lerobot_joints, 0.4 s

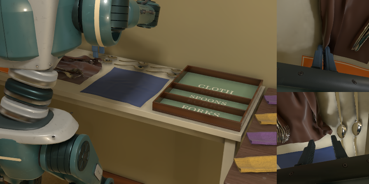R joints 73 12 -83 66 73 -87 -22, 539 -50 67, 0 -2 -100, 97 -26 0, 40. L joints 66 20 -76 59 68 -84 -68, 570 155 24, 0 0 -100, -97 26 1, 5. Torso joints 376. Base. Camera -992 -493 719, 87 16 -46, 18 -98 1
{"right_j1.pos": 72.8, "right_j2.pos": 12.1, "right_j3.pos": -83.2, "right_j4.pos": 65.5, "right_j5.pos": 73.0, "right_j6.pos": -86.6, "right_j7.pos": -22.0, "right_grip.pos": 36, "left_j1.pos": 66.0, "left_j2.pos": 20.4, "left_j3.pos": -75.7, "left_j4.pos": 59.2, "left_j5.pos": 67.9, "left_j6.pos": -83.5, "left_j7.pos": -67.9, "left_grip.pos": 4, "t1.pos": 376.3, "forward.pos": 0.0, "left.pos": 0.0, "turn_left.pos": 0.0}

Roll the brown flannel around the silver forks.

{"right_j1.pos": 72.0, "right_j2.pos": 12.1, "right_j3.pos": -83.4, "right_j4.pos": 64.1, "right_j5.pos": 72.6, "right_j6.pos": -85.5, "right_j7.pos": -23.2, "right_grip.pos": 36, "left_j1.pos": 66.0, "left_j2.pos": 20.4, "left_j3.pos": -75.7, "left_j4.pos": 59.2, "left_j5.pos": 67.9, "left_j6.pos": -83.6, "left_j7.pos": -68.0, "left_grip.pos": 4, "t1.pos": 376.3, "forward.pos": 0.0, "left.pos": 0.0, "turn_left.pos": 0.0}
